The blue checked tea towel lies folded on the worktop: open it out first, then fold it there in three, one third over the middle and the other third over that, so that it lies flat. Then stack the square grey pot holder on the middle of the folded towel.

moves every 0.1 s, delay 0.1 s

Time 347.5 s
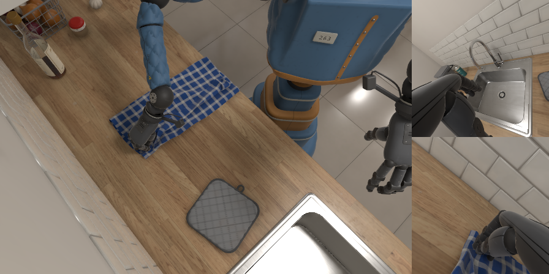C568 R452745337498600498425498434000t515548623i524552625m506552625r487548621e466661425 L594659295500600499507501600096t517513622i529395624m506393625r482393621e667638343

R500483502
R500488502
hold
hold
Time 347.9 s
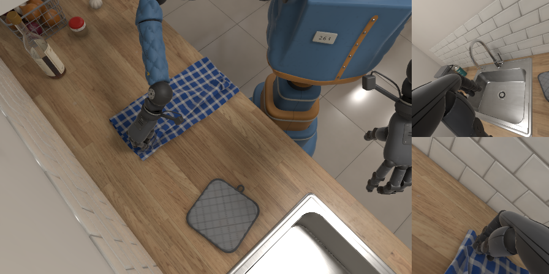C568 R452741338499600499425498434000t514548623i524551625m506552626r487548621e466659427 L594659295500600499507501600096t517513622i529395624m506393625r482393621e667638343

Rt503496501i500500499m500499500r500504500
Rt503493500i500501500
Rm500500499
Rt501497499m500501500r500501500
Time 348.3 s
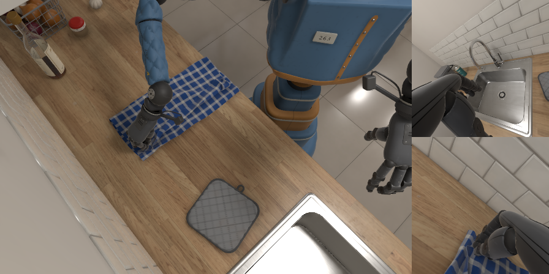C568 R452741338499600499425498434000t516544624i524553625m506552626r487551621e466659426 L594659295500600499507501600096t517513622i529395624m506393625r482393621e667638343

Rt502507496i500495498m500499499
Rt501504498i500497499m500499500
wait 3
Rm500499499
hold
Rm500499499
hold
Rm500498499
Rm500498500
hold
hold
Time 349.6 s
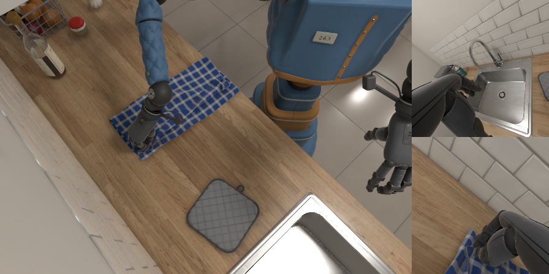C568 R452741338499600499425498434000t517542622i524553625m506551625r487552621e466659426 L594659295500600499507501600096t517513622i529395624m506393625r482393621e667638343

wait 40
R501496502500494500500t501503499i500499499m500500499
R501493502500487500500t501499500i500501500m500502500r500502500
R501491501500483500500t501492501i501508501m500508501r499508500
R501491501500482500500t501494500i500505500m500505500r500505500
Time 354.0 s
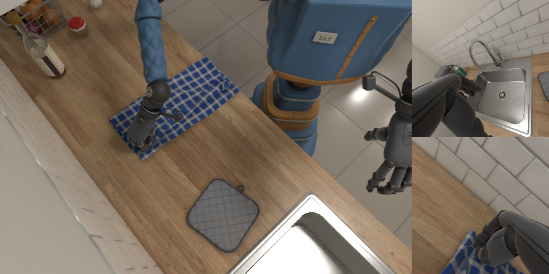C568 R452740338499600499431499427000t517541622i524553625m506552625r487552621e466658428 L594659295500600499507501600096t517513622i529395624m506393625r482393621e667638343

R501491502499481500500t500491500i501508500m500508500r499508500
R501492503499481500500t500497500i500502499m500502499r500502500
R501493504500481500500t500494501i501506500m500506500r499506500
R501495505500481500500
